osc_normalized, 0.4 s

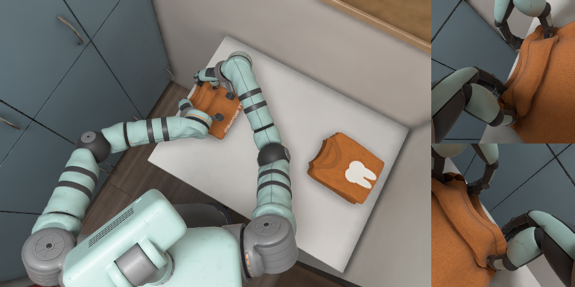R 587 -124 20, 0 -1 -100, 36 93 -1, 35, tips 13 15 105, 18 63 105, 3 62 105. L 490 -55 18, 0 0 -100, -90 -44 0, 33, tips 13 -17 105, 18 -63 105, 3 -63 105. Base. Camera 111 -120 1146, 23 -2 -97, -7 -100 0

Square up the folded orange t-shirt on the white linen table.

[0.000, -0.001, 0.000, 0.000, 0.000, 0.000, 0.21, 0.000, 0.000, 0.000, 0.000, 0.000, 0.000, 0.000, 0.000, 0.000, 0.000, -0.001, 0.000, 0.000, 0.000, 0.000, 0.18, -0.004, 0.002, -0.006, 0.000, 0.000, 0.000, 0.000, 0.000, 0.000, 0.061, 0.088, 0.000]
